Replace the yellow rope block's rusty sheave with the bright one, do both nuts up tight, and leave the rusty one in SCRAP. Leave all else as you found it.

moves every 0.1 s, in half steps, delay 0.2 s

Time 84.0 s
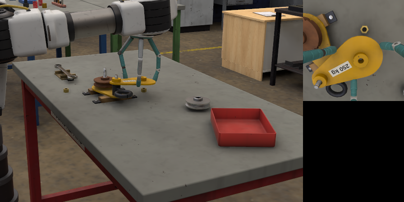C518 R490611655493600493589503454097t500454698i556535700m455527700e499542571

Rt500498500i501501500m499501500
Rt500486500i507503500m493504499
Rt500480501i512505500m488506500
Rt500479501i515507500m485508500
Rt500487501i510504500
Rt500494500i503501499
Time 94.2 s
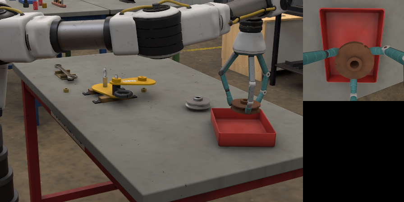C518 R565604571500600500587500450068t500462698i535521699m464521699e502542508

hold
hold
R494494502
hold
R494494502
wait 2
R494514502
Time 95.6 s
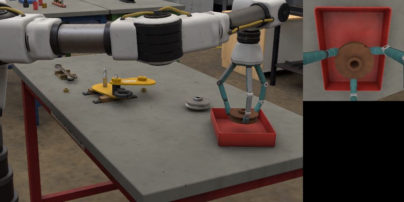C518 R564613572500600499586500449068t500461698i535521699m464521699e502546507

R496514501
hold
R496498501
hold
hold
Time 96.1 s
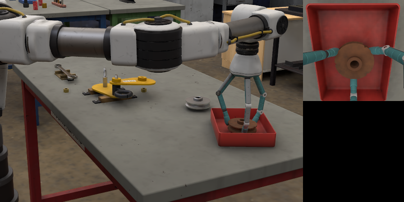C518 R564619572500600500586500449068t500461698i535521699m464521699e502549507

R497496503t500512498i482490496m518489496
Rt500501500i500500501m500500501
Rt500499500i501500500m499501500
R497496500t500499500i501501500m499501500
Rt500499500i501501500m499501500
Rt500498500i501501500m499501500
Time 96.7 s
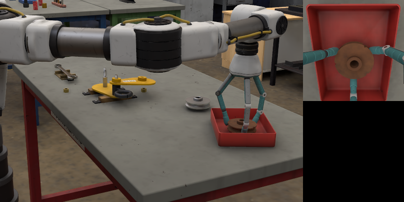C518 R564619572500600500586500449072t500459699i537522700m462522700e502549507

Rt500491500i507504500m493504500
Rt500488501i508505500
Rt500492501i506503500
hold
hold
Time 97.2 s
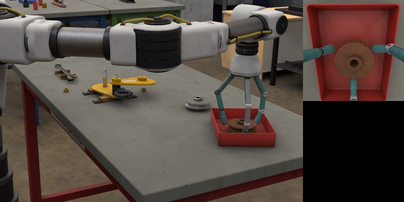C518 R564619572500600500586500449090t500448699i545526700m456526700e502549507

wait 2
R497484503
R497468503
R495448507
R491440514m499500500
R479446540e505472524
R467458566t500499500i501501500
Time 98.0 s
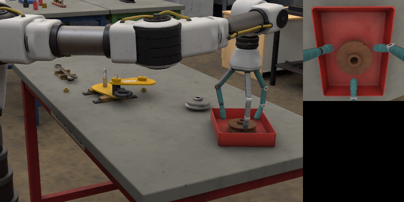C518 R564614572500600500586500449092t500447700i545526700m455526700e502547507

R455474592
R450484604m499501500
R448492611
R447496613t500499500i501500500m499501500
R445498614
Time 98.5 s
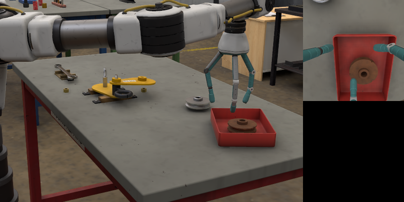C518 R556607588500600500586500449094t500446700i546527700m454527700e504543515

R445502614t500499500i501501500m499501500
R445504611
R450504604m499500500
R457504591
R464504574
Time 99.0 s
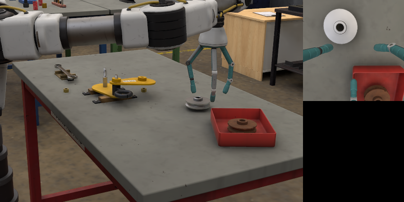C518 R545608612500600500586500449096t500446700i547527700m453528700e506543531

R471504555
R479502540
R487500525
hold
R495498504
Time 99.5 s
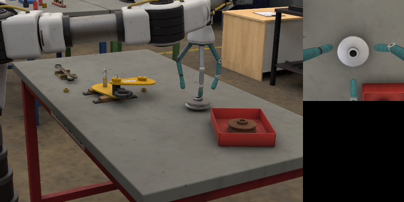C518 R539609626500600500586500449096t500445700i547528700m453527700e505543543

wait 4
R498498501
hold
hold
R497498500
hold
hold
R499520498t500502500i497498500m503498500
R499542498t500509499i489493499m511493499
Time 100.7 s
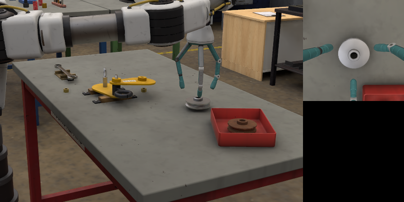C518 R539609626500600500586500449096t500445700i547528700m453527700e505543543

R499552498t500503500i496498500m504498500
R500546500t500499500i502501500m498501500
R498532501
R498524501
Rm499501500
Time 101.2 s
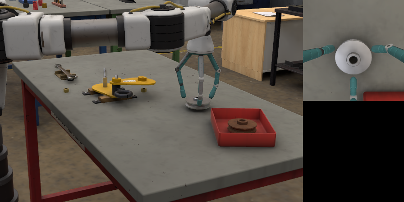C518 R539617626500600500586500449088t500449699i543525699m457525699e506547543

R497504500
hold
hold
hold
Rt500503500i498498500m502499500
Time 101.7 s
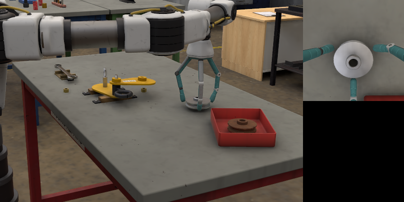C518 R539620626500600500586500449091t500448699i545526699m455526699e506549543

Rt500505500i496497500m504497500
Rt500505500
Rt500505500i495498500m504498500
Rt500505500i496498500m504498500
Rt500505500i496498500m504498500
Rt500500501i496498500m504498500
Rt500499500i500500501m504498500
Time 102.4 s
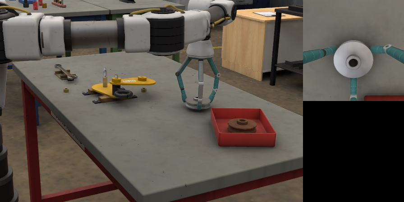C518 R539620626500600500586500449077t500455699i539523699m461522699e506549543

Rm504498500
Rm501500500
Rt500511499i486492498m513493498
Rt500522496i472484493m526485494
Rt500530493i463479488m536479488
Rm535480489
hold
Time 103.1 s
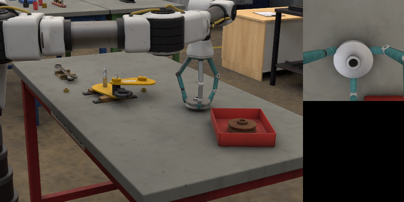C518 R539620626500600500586500449069t500458699i536521700m466520699e506549543

Rt500526494i466478489
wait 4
R498494501
hold
hold
hold
R496480501
R494464502
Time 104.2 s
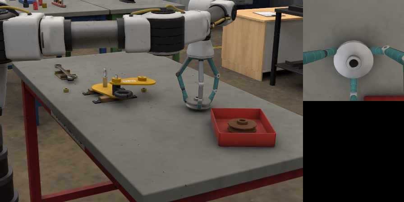C518 R539620626500600500586500449068t500459698i535521699m466520699e506549543

R482442507
R466430516
R441424530
R418424542
R401432551
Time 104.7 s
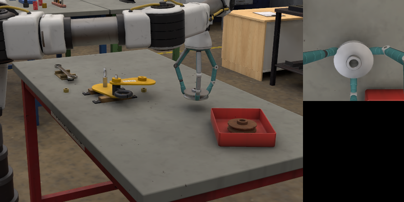C518 R536612627500600500586500449068t500459698i535521699m466520699e506545543

R393442553e493470538
R390450556e491472542
R387456559e489476549
R384460559e488480553
R384466559e486484557
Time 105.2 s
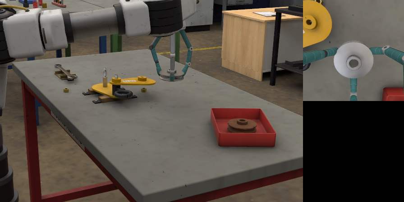C518 R518601637501600500586500449068t500459698i535521699m466520699e504538549

R384470559e483482560
R384472559e480482562
R384474559e477484565
R384478559e474488570
R384484559t500526495i466479490m535481489e471490570
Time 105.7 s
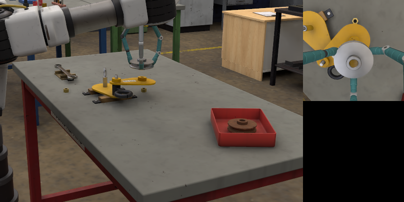C518 R491594651501600500586500449068t500459698i535521699m466520699e501534562

R388488557e468490570
R402494548e470494563
R421498540e474496552
R443506529
R459508520
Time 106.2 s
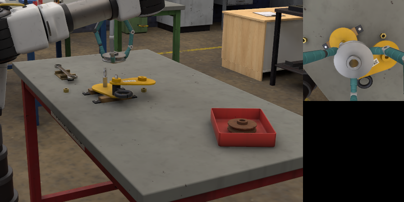C518 R468592662501600500586500449068t500459698i535521699m466520699e494531577

R475506511
hold
hold
hold
hold
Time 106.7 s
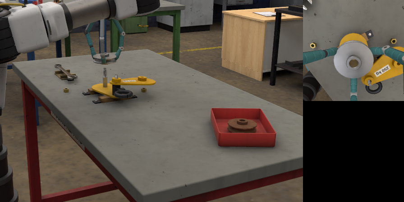C518 R461594666500600500586500449068t500459698i535521699m466520699e491531582

hold
R499496498
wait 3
R496516498
R495536497
R496552495
R497552497
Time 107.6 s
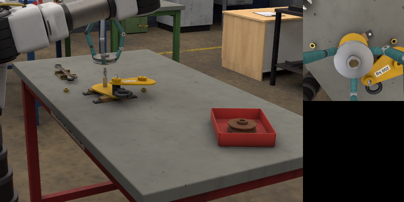C518 R461595666500600500586500449068t500459698i535521699m466520699e492532582

R497552500
R497552500
R497546500
R497538500
R497528500
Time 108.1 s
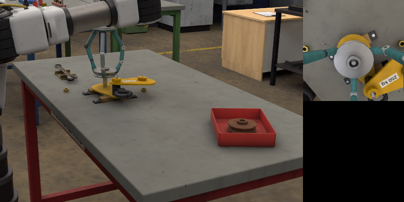C518 R461607665500600500586500449068t500459698i535521699m466520699e493538582

R497518500
R497510500
hold
hold
R497500500t500519497i474484494m527485493
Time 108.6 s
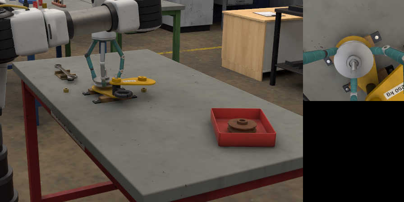C518 R461615665500600500586500449068t500459698i535521699m467520699e493542582

Rt500507499i491495498m509495498
Rt500499500i501500500m499500500
Rt500499500i501501500m499501500
Rt500498500i501501500m498501500
Rt500498500i501501500
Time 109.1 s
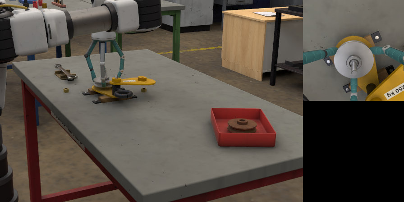C518 R461615665500600500586500449071t500458698i537522699m466521699e493542582

Rt500495500i504502500m494503500
Rt500491500i508504500m489505500
Rt500493500m491504500
Rt500497501i504502500m496502500
hold
hold
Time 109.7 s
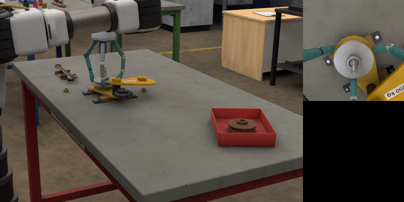C518 R461615665500600500586500449091t500448699i545526699m455526699e493542582

R497484500
R497466500t500497500i502501500m498501500
R500442500498498501500t500496500m497501500
R507428499497498503500t500497500m498501500
R525420492498498504500t500494500i506503500m494503500
R542422485497498505500t500498500i502501500m498501500
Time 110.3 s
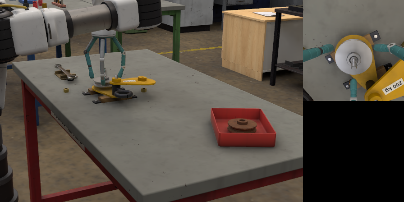C518 R461610665500600500586500449096t500446700i547527699m453527699e493540582

R566440475497496505500t500493500i506503500m494504500
R580462470495496507500t500498500i502501500m498501500
R590488467497496505500t500493500i507504500m493504500
R590508467497496505500t500498500i502501500m498501500
R582526469497496505500t500493500i506504500m494504500
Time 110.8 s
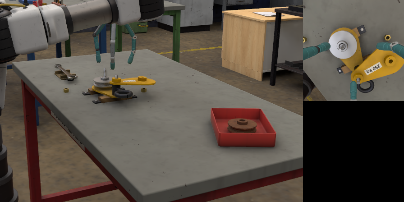C518 R471596661496600498587502451109t500439700i553530699m447530699e495535577

R568534475495498504500t500498500i502501500m498501500
R545536482497498503500t500493500i506504500m493504500
R526534490t500490500i509505500m491505500
R512522495
hold
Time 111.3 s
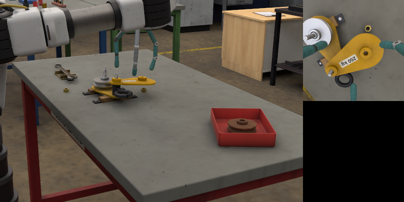C518 R488601655492600495588505453123t500432700i559534700m441534699e499539570

hold
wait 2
R497498503
R497508503t500501500i498499500m502499500
R498524501t500509501i489493502m512493502
R500536500t500501500i498499500m502499500
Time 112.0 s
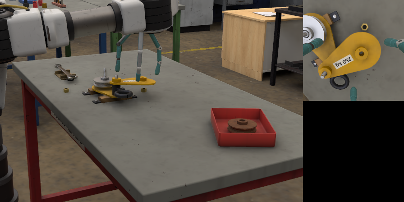C518 R490604654492600495588505453141t500423700i567539700m433538699e499540569

R500534500t500506501i492495501m508495501
R498524501t500497499i505503499m495503499
R497512500
hold
hold
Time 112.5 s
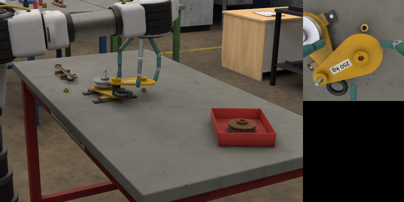C518 R490610654492600495588505453126t500429700i560535700m441534700e500543569

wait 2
Rt500505500i496498500m504498500
hold
Rt500506500m504498500
Rt500505500i496498500m504497500
Rt500506500i496498500m504497500
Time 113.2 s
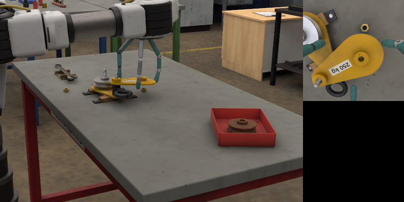C518 R490611654492600495588505453129t500430699i562536700m439536700e500544569

Rt500506500i496498500m504497500
Rt500506500i501500500m504498500
Rt500506500m504498500
Rt500505500m504498500
Rt500505500m504498500
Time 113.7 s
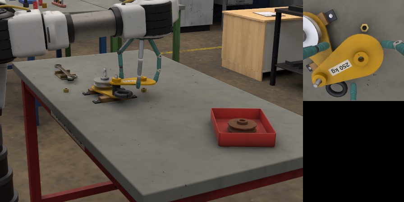C518 R490611654492600495588505453117t500438699i560535700m444532700e500544569

Rt500505500m504498500
Rt500505500m504498500
Rt500505500m504497500
Rt500505500m504497500
Rt500505500m504497500
